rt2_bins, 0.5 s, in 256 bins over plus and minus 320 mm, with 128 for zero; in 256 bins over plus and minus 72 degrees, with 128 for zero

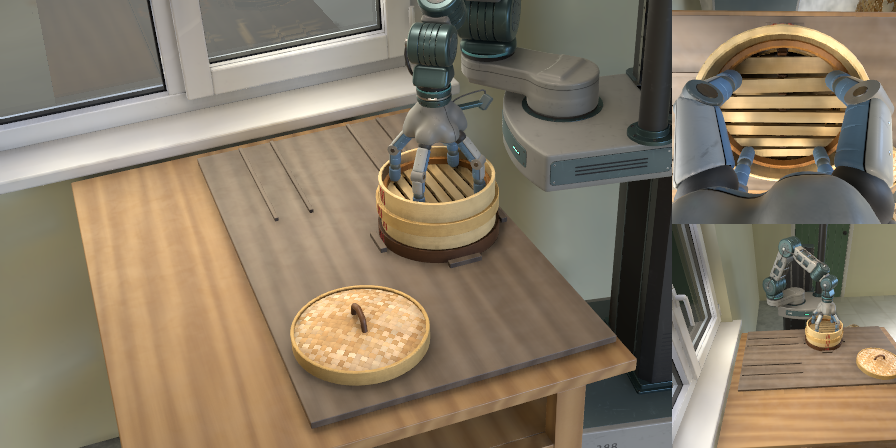R 353 214 120, 0 0 -100, 54 84 0, 142, tips 0 -81 158, 80 0 158, 0 80 158, -81 0 158. Base. Camera 622 1754 1045, -4 -84 -54, -99 11 -8

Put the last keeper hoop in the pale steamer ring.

0 128 128 128 128 128 128 40 128 139 131 114 128 132 128 114 133 140 128 131 128 128 128
